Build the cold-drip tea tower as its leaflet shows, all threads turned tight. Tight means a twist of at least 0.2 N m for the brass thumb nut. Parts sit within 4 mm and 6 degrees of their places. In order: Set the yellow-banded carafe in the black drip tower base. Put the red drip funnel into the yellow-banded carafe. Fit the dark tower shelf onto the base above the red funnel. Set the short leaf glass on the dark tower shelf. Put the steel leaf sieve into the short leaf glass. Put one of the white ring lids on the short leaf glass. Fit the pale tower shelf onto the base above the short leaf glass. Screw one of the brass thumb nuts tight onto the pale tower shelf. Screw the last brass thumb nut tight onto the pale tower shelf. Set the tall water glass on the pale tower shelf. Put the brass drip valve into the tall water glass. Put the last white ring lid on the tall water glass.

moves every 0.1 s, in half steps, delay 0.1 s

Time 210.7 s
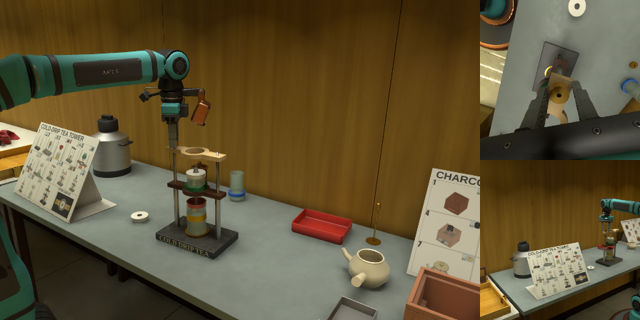C519 R451581516500600500487500599036

R499498497500364500500
R498498499501364498500
R499498499500364500500
R499498498500362500500
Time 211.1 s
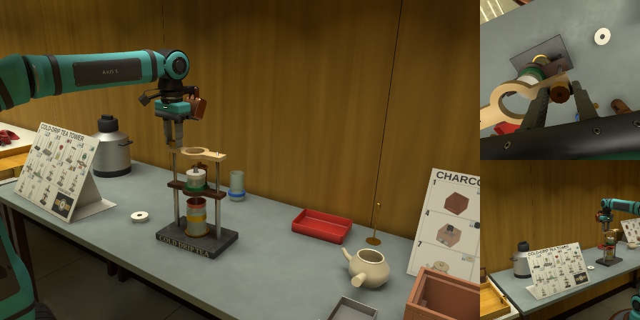C519 R451580516500600500419500558036

R499498498500362500500
R498498498500364500500
R498498498500364500500
R498498498500364500500
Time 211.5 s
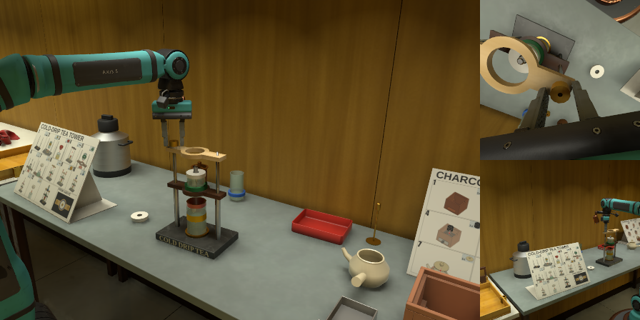C519 R451580516500600500402500480036

R499498497500364500500
R498498499500364500500
R499498499500364500500
R499498498500362500500
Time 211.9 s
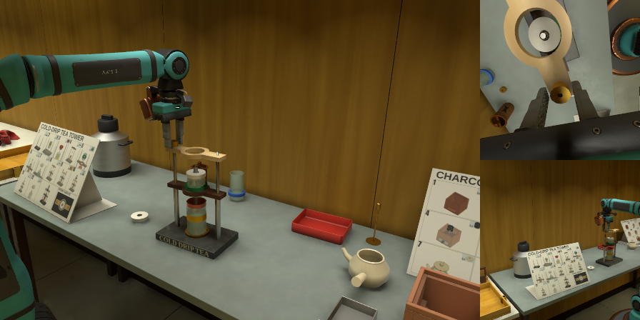C519 R451580515500600500448500415036

R499498498500362500500
R498498498500366500500
R498498500500402500500
R498498499500446500500
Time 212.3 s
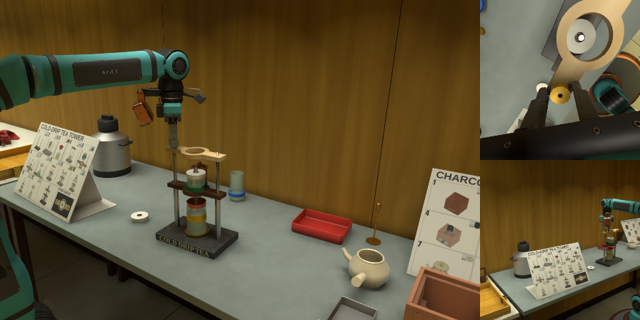C519 R451581515500600501527501404036

hold
R499498497498496499464
hold
hold
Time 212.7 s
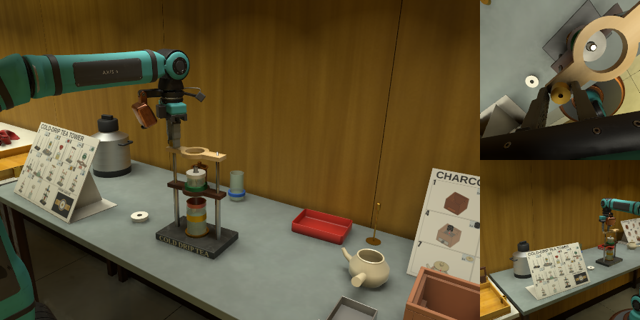C519 R451581515500600500549500413027

hold
R498498499500502500500
R498498499500536500500
R498498499500580500500
R498498499500616500500
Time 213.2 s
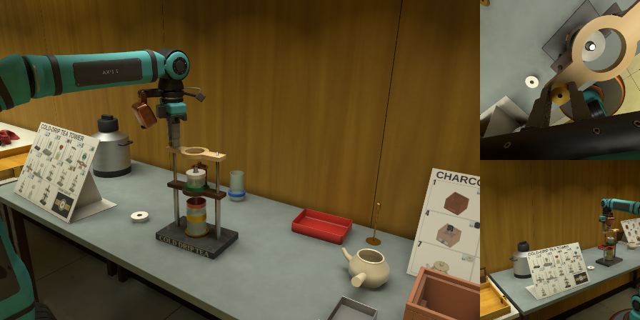C519 R451581515500600500545500410026

R498498499500632500500
R498498500500636500500
R498498500500636500500
R498498501500636500500
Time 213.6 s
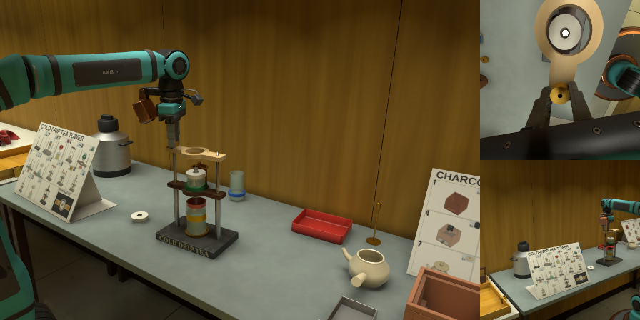C519 R451581515500600500473500404026

R497498499500636500500
R497498500500638500500
R497498500500638500500
R497498501502638501500
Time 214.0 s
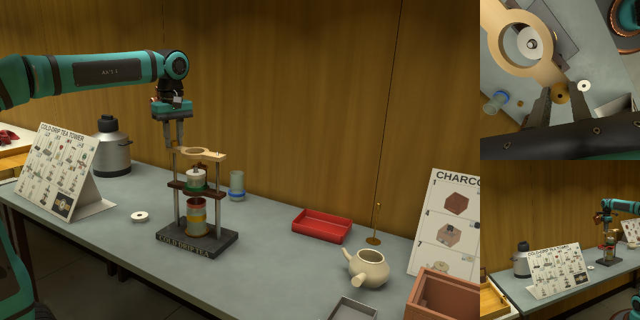C519 R451581515500600500411500454026

R498498499502636501500
R498498500502636500500
R498498500500636502500
R498498501501636502500
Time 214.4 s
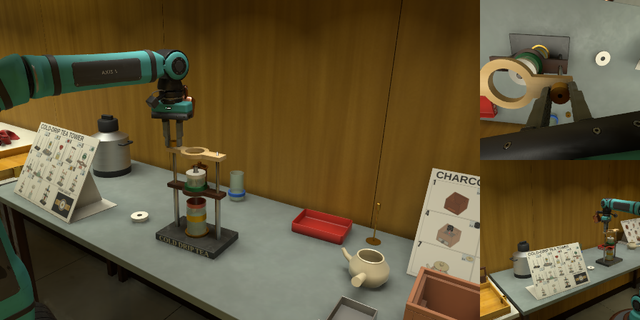C519 R451581515500600500406500534026

R500498500503636501500
R500498500503638500500
R500498500502638501500
R500498500502638501500
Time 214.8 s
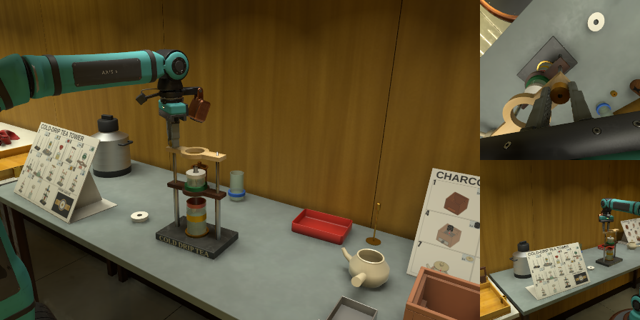C519 R451581515500600500461500592026

R500498500502636500500
R500498500502636500500
R500498500502636500500
R500498500502636499500
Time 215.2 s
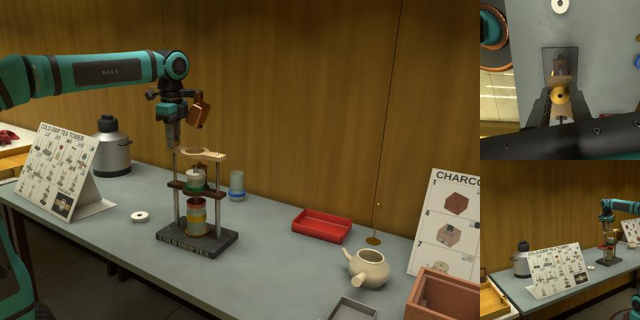C519 R451581515500600500541500591026

R500498500502636499500
R500498500501638499500
R500498500500638500500
R501498498500636500500
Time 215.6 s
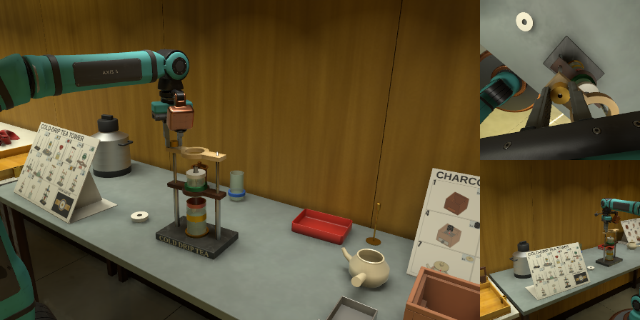C519 R451581515500600500595500532026

R500498498500634500500
R500498498500600500500
R499498498500556500500
hold
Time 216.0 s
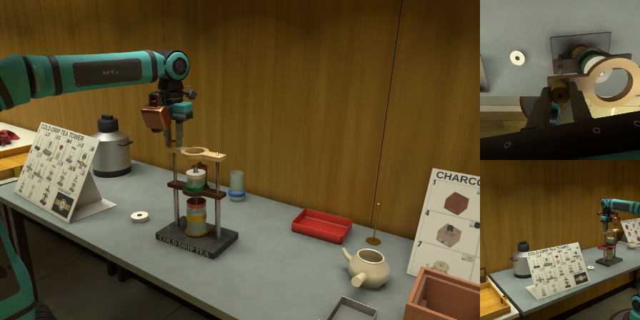C519 R451581515500600500590500457026

hold
hold
hold
R499498498502500499510
hold
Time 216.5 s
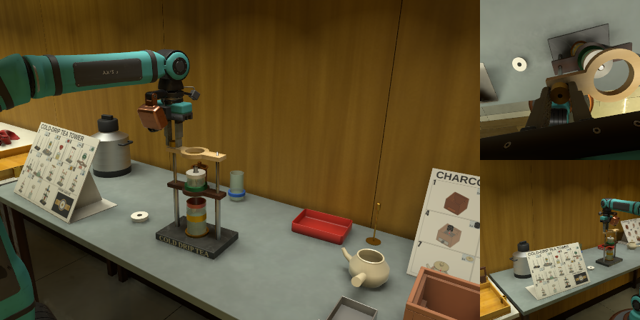C519 R451581515500600500586500449026

hold
hold
R497498499500482500500
R497498499499440498500
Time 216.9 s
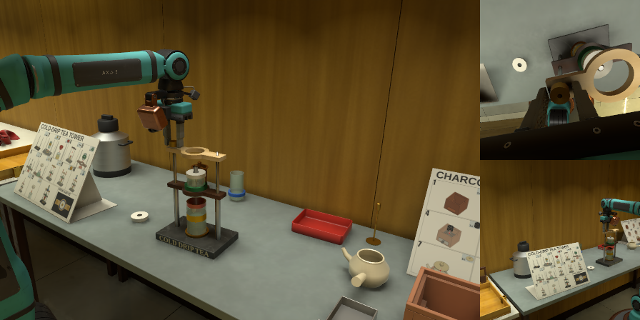C519 R451581515500600501586500449036

R499498498499400498500
R499498498500374500500
R498498499500366500500
R498498498500364500500
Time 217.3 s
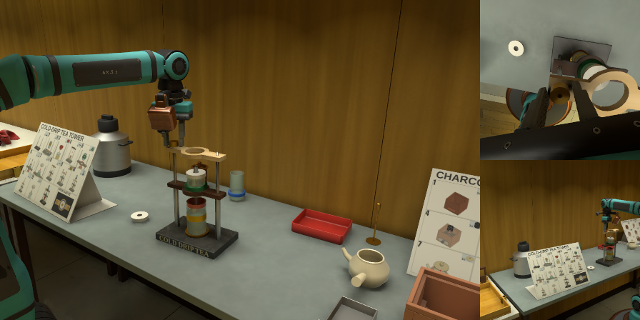C519 R451581516500600500600500495036

R496496497500364498500
R499496497501364498500
R498498499501364498500
R499498499500362500500
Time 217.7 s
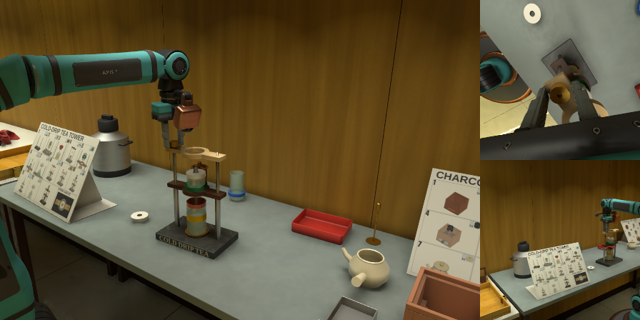C519 R451581515500600500572500570036

R498498497499362498500
R498498496499364498500
R497498496502364498500
R498498498500364500500
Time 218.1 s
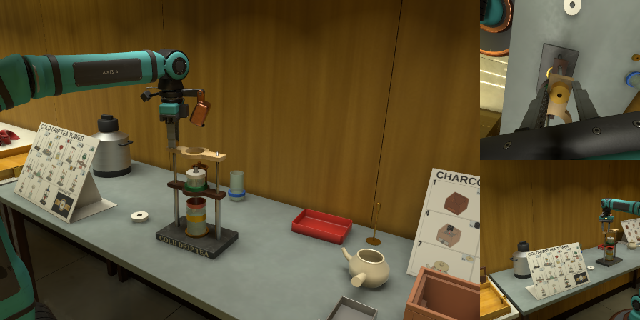C519 R451581515500600500498500600036

R499498498500364500500
R498498499500364500500
R498498499500364500500
R499498499500364500500
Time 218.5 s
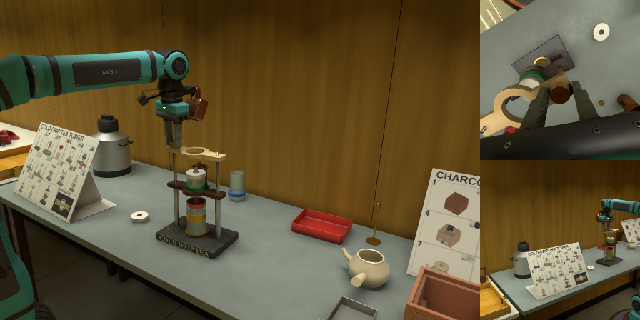C519 R451581515500600500425500566036

R499498498500362500500
R499498498500362500500
R498498498500364500500
R498498498500364500500
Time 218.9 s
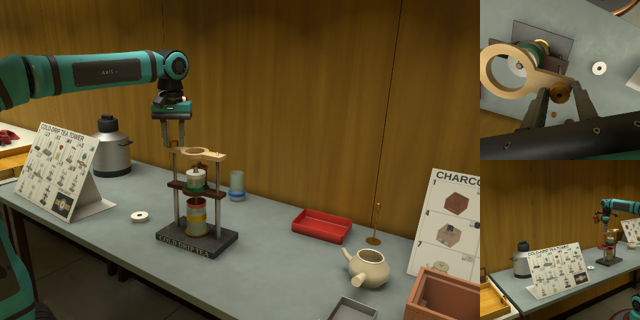C519 R451581515500600500401500490036

R499498497500364500500
R498498499500364500500
R498498499500364500500
R499498498500364500500
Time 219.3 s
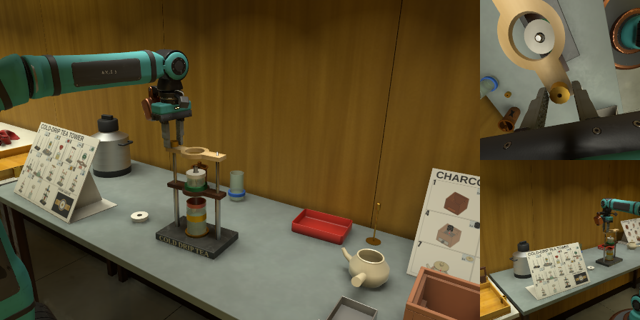C519 R451581515501600500439501420036

R499498498500362500500
R500498498500362500500
R498498500498380500500
R498498500498424500500
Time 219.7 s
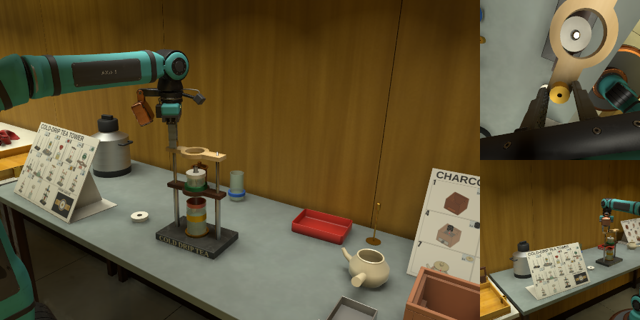C519 R451581515500600501517501402036

R498498499498464499500
hold
R499496497500498500464
hold
